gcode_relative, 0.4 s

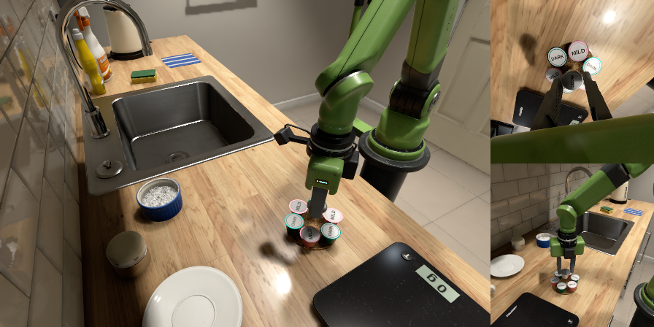R 328 98 68, 0 0 -100, -73 -69 0, 36. Camera 591 347 457, -33 -69 -64, -89 45 -2

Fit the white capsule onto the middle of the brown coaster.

G91 G1 X0.7 Y-1.4 Z-21.6 A0.0 B0.0 C0.0 S31.2
